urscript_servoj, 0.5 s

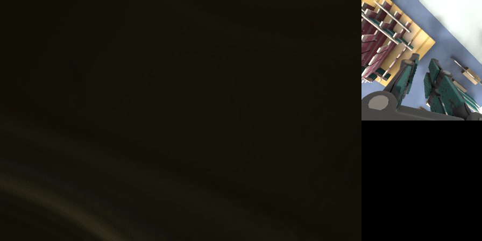R joints 144 12 10 102 -21 -45 25, 748 -221 896, -1 1 -100, -14 -99 0, 22. Torso joints 505. Camera 232 -288 1229, 83 18 -53, 25 -97 6
servoj([2.5109, 0.2010, 0.1781, 1.7875, -0.3708, -0.7890, 0.4430])
rq_move(205)
set_torso([0.505])

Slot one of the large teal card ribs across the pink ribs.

servoj([2.4974, 0.3016, 0.2250, 1.7772, -0.5105, -0.8357, 0.1559])
